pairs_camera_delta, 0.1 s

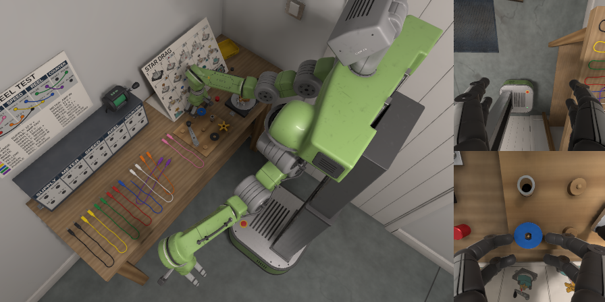R -138 -198 1556, -5 46 89, -62 69 -39, 45, tips 18 -30 131, 18 31 131, -18 29 130, -18 -29 130. L -144 374 1062, -5 46 89, -79 -57 25, 126, tips 18 74 147, 18 -74 147, -18 -74 147, -18 74 147. Base. Camera 1309, 4 -47 -88

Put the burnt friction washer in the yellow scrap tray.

R: position x=+0 y=-3 z=-4 grip=-1 thumb thumb_x=+0 thumb_y=+0 thumb_z=+0 index index_x=+0 index_y=+0 index_z=+0 middle middle_x=+0 middle_y=+0 middle_z=+0 ring ring_x=+0 ring_y=-1 ring_z=+0 | L: position x=+0 y=+0 z=+0 | base forward=+0 left=+0 turn_left=+0.0
